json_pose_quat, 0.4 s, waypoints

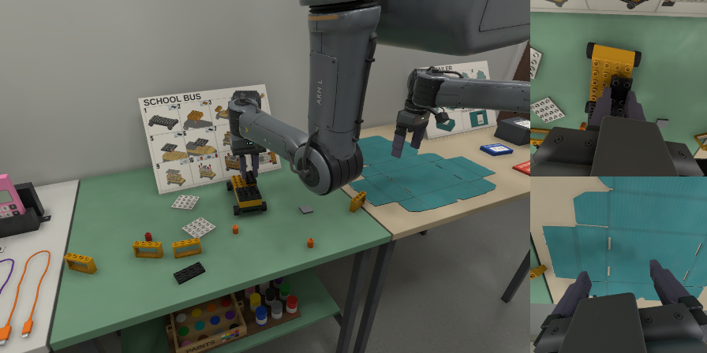R 170 -290 897, 0 0 -100, 0 -100 0, 94. L 389 160 864, 0 -1 -100, -39 -92 1, 24. Base. Camera -282 600 1332, 69 -51 -51, -60 -80 0
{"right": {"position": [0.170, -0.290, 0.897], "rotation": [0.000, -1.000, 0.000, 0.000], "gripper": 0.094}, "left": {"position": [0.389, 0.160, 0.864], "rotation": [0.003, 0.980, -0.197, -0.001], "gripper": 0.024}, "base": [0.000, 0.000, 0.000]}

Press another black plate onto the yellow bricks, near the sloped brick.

{"left": {"position": [0.391, 0.161, 0.853], "rotation": [0.003, 0.981, -0.193, -0.001], "gripper": 0.014}}
